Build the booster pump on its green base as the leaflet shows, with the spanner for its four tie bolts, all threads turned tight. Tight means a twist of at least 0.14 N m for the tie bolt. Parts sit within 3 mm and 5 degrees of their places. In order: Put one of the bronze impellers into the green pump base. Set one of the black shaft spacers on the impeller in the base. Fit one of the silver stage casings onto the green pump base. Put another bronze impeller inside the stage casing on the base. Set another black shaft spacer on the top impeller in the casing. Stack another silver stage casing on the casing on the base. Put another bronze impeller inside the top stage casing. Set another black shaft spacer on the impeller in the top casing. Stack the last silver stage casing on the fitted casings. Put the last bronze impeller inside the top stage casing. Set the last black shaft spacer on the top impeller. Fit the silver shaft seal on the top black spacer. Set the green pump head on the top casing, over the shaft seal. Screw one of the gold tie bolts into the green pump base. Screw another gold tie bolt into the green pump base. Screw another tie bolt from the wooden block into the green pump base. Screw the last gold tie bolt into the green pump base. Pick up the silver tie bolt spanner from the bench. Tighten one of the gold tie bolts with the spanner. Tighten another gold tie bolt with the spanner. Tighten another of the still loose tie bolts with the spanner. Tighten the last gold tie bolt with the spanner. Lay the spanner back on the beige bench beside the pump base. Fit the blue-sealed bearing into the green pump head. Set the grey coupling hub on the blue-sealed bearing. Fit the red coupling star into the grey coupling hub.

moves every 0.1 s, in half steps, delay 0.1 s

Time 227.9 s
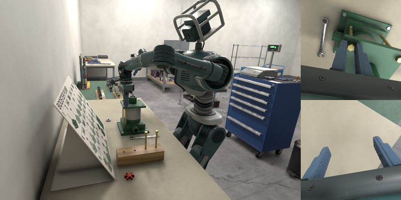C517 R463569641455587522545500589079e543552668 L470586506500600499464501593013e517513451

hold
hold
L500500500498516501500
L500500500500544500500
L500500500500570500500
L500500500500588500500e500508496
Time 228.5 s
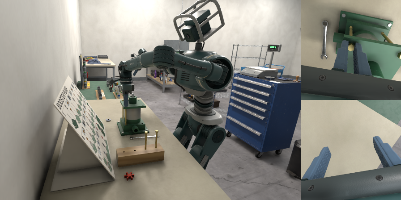C517 R463569641455587522545500589079e543552668 L470586506500600499478501598012e517514451

L500500500500598500500
L500500500500600500500
L500500500500600500500e500510496
L500500500502600499500
L500500500502600499500
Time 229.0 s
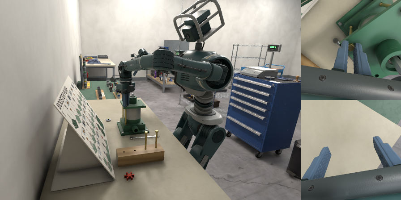C517 R463569641455587522545500589079e543552668 L470586506500600499561501579012e516517450

L500500500502600499500e500510496
L500500500500602500500
L500500500500600500500
L500500500502600499500e499510498
L500500500502600499500
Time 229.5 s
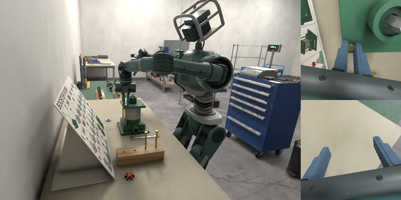C517 R463569641455587522545500589079e543552668 L470586506500600499600500497012e516520449

L500500500500600500500
L500500500500600500500e501506497
L500500500502594499500
L500500500502582499500
L500500500502558499500
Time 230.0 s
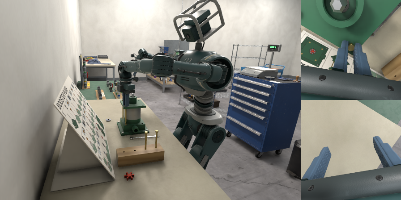C517 R463569641455587522545500589079e543552668 L470586506501600499559499419012e516522449

L500500500500528500500
hold
hold
L500500500500500500519
hold
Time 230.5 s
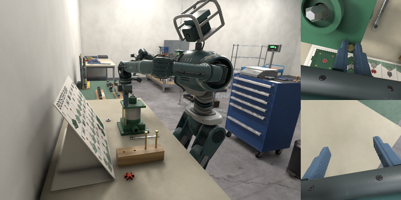C517 R463569641455587522545500589079e543552668 L470586506501600499535499406012e516523448

hold
hold
L500496500
L501484497500498500500e504484498
L505472491500494500500
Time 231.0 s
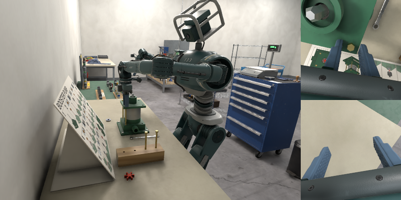C517 R463569641455587522545500589079e543552668 L470586506501600499535499406031e516523448

L522476467500480500500
L539486443500464500500
L550494426500454500500
L556498419500450500500e562490422
L557500416500448500500e568490426
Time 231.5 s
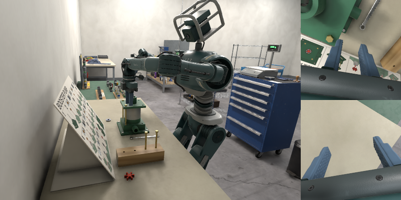C517 R463569641455587522545500589079e543552668 L477581495500600499556499417031e523520437

L559500415500446500500e575494430
L558500418499446498500e575498439
L558500418499446498500e583502439
L558500418500448500500e587506446
L557502416500448500500e591508453
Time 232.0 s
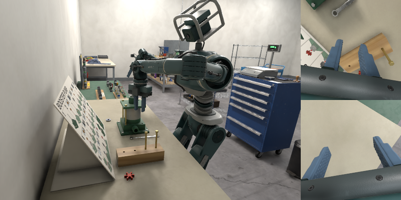C517 R463569641455587522545501589079e543552668 L493581473500600500589500455031e544518419

L555502417499448498500
L556500419499448498500
L554498424499452498500
L547500432500458500500
L534500447500468500500
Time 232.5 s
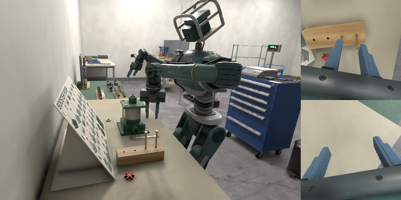C517 R463569641455587522545501589079e543552668 L509582451500600500600500501031e570522408

L522500467499478498500
L510500484
hold
L500500500498500501500
hold
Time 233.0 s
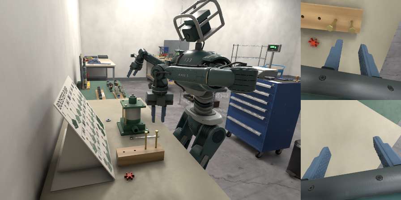C517 R463569641455587522546500589079e543552668 L514582443500600500598500519031e580525407

L500500500500500500500
L500502500
L499512503500496500500
L499524507500492500500
L499536512500490500500
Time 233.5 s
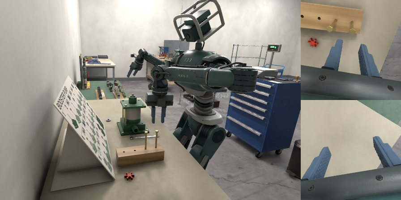C517 R463569641455587522545500589079e543552668 L514583444500600500598500521031e579525407

L497544513500488500500
L498542510500490500500e487500502
L499532507500494500500e489502501
L499524503500496500500e494502501
L501520502e496504500
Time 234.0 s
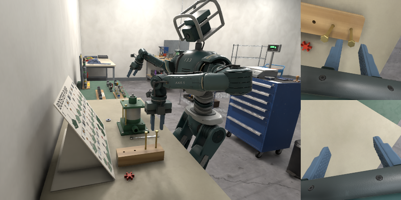C517 R463569641455587522545500589079e543552668 L514593446500600500596500529031e576526407

L500510500
hold
L500502500
hold
L500500500500500500469
hold
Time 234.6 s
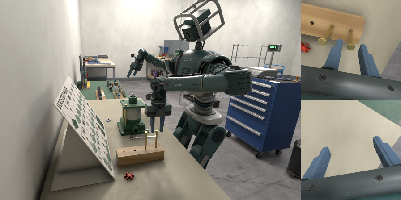C517 R463569641455587522546500589079e543552668 L514596446500600500596500529031e576527407

hold
hold
hold
hold
L500496500
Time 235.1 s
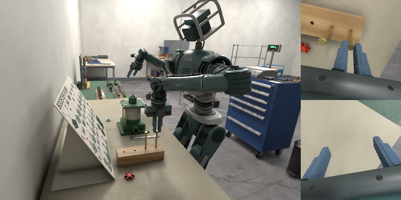C517 R463569641455587522545500589079e543552668 L514595446500600500596500529012e576527407

L500482500
L500464500
L500442500
L498426505500498500500
L493426526500488500500
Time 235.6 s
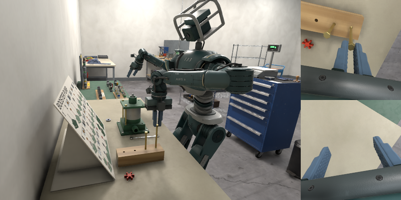C517 R463569641455587522545500589079e543552668 L514586446500600500596500529012e577525407

L485434552500474500500e457462512
L478442573500464500500
L475446584500458500500
L475448588502456499500
L474450591502456499500
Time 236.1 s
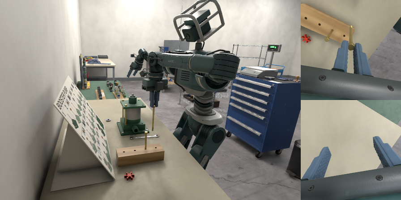C517 R463569641455587522546500589079e543552668 L509569463500600499583501556012e565516411

L474452591500456500500e426448548
L474454591500456500500e432442556
L472458592501454502500
L473464594501452502500
L472472596502452499500
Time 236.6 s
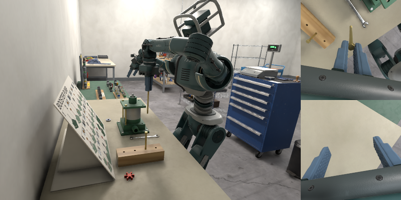C517 R463569641455587523546500589079e543552668 L501557488499600499553501585012e545502425

L471478599502452499500
L471484599501450502500e449462586
L472490601501450502500e456464591
L472496601500450500500e458474595
L470500597500450500500e462484595
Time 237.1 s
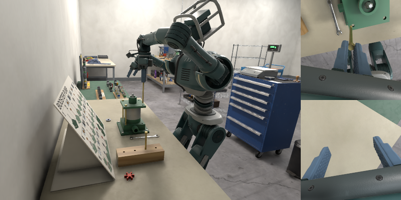C517 R463569641455587523546500589079e543552668 L493552515500600499510501599012e529492447

L471500595501452502500e469488591
L475498584501458502500e478492582
L482498563501468502500e486496563
L489500541501480502500e491498540
L494500519500490500500e496500520
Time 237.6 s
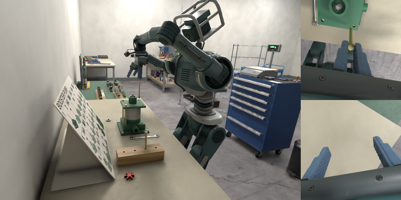C517 R463569641455587522546500589079e543552668 L487552537499600499473501596012e521489470

hold
hold
hold
hold
hold
L500512500
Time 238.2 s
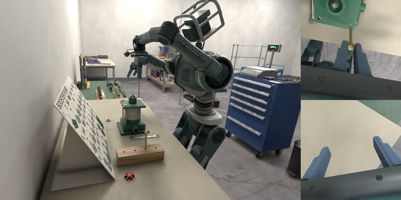C517 R463569641455587522545500589079e543552668 L486552538499600499470501595012e521489473

L500522500502500499500
L500526500
L499520498
L502512499
hold
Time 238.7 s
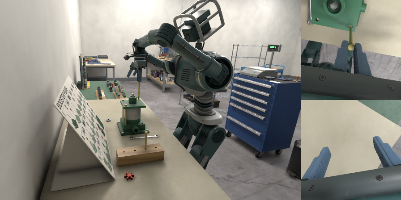C517 R463569641455587522545500589079e543552668 L486557538500600500470500596012e520491472

hold
hold
L498518501
L498540501
L500566500e487520504
L500582500
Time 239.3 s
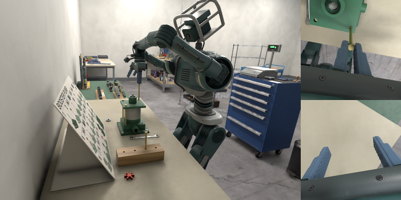C517 R463569641455587522545500589079e543552668 L486561538500600500470500595012e518493472

L500586500
L500578500
L500556500
L501536502
L500522500
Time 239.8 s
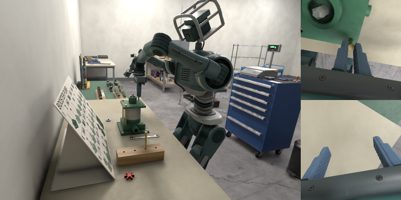C517 R463569641455587522545500589079e543552668 L486581538500600499470500596012e514502474

L500516500e498502505
L500510500
hold
hold
L500502500500530500500
